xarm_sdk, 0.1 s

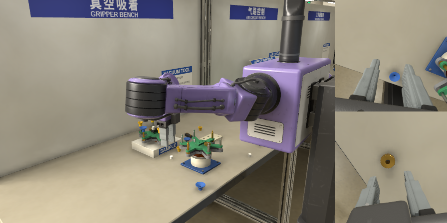R 264 -371 64, 0 0 -100, 95 -31 0, 42. L 380 231 190, 0 -1 -100, 16 -99 1, 37. Base. Camera -254 926 585, 64 -71 -29, -75 -67 -3
right.set_servo_cartesian([264.5, -370.5, 64.3, -179.8, 0.1, 71.9])
right.set_gripper_position(376)
left.set_servo_cartesian([379.9, 231.1, 190.3, 179.5, 0.0, 9.4])
left.set_gripper_position(333)
base.move(0.0, 0.0, 0.0)

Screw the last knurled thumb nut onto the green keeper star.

right.set_servo_cartesian([265.8, -352.1, 39.9, -180.1, -0.3, 80.2])
left.set_servo_cartesian([387.2, 286.3, 195.6, 180.2, -0.1, 20.1])
base.move(0.1, 0.0, 0.0)
